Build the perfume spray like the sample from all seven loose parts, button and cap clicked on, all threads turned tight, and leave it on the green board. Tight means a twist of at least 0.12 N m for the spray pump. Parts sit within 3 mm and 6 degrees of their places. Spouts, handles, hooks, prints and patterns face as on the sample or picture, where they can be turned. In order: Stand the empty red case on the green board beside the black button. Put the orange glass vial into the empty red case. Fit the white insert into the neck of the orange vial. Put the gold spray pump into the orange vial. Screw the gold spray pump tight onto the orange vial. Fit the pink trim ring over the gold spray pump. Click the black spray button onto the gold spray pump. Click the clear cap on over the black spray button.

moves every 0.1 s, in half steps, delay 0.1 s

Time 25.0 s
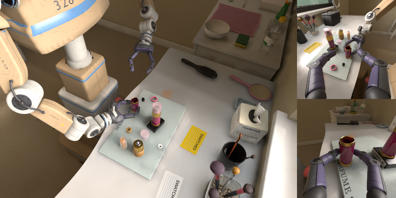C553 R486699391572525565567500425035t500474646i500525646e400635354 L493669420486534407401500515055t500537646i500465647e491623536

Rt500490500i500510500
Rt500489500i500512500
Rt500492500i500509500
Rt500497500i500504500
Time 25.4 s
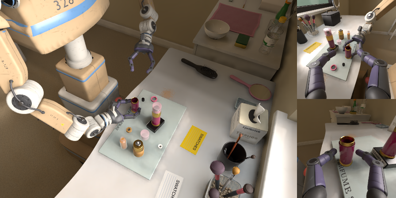C553 R485699391572525565567500425055t500464646i500535646e400635354 L493669420486534407401500515055t500537646i500465647e491623536

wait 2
R498496501
hold
R492494496
R483492487
R471486476
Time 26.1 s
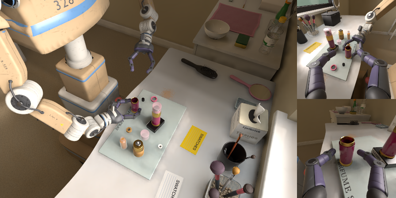C553 R484698390572525565567500425056t500463646i500536646e398635353 L493669420486534407401500515055t500537646i500465647e491623536

R459482465
R455474460496506506500t500512500i500488500
R463460457490514514500
R472450454485520520500t500512500i500488500
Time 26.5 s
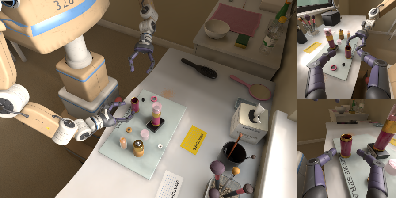C553 R477694382574531560563500423041t500472646i500529646e383634349 L493669420486534407401500515055t500537646i500465647e491623536

R481450447482524521500t500503499i500495499e415480484
R488454443482524523500t500511497i500483495e439478480
R493460441485524524500t500504499i500494499
R496468438487522523500t500513496i500482494
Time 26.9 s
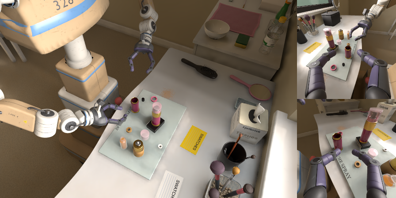C553 R474685370575550543549500413018t500481644i500516644e369630346 L493669420486534407401500515055t500537646i500465647e491623536

R500472435487524525500t500496502i500507503
R502478434488524527500
R503480434490524527500t500492503
R507484432490522527500
